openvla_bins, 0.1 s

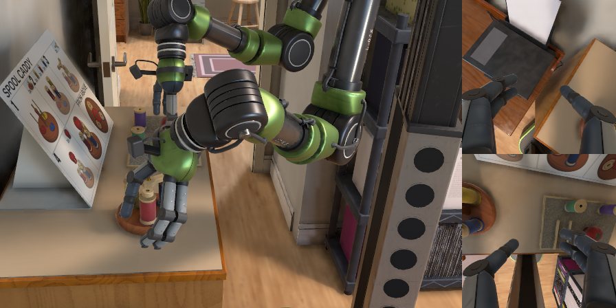R -148 -78 1188, -18 80 58, -26 -60 75, 65, tips 0 -42 146, 12 40 147, -12 41 146. L -135 103 790, -45 88 15, -58 -41 70, 67, tips 0 43 145, 12 -42 146, -12 -42 146. Base. Camera 1629, 5 -88 -47

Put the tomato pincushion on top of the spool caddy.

128 120 144 132 136 131 132 128 128 128 128 128 128 128 128 128 128 128 128 128 128 128 137 128 128 128 128 128 128 128 128 128 128 128 128
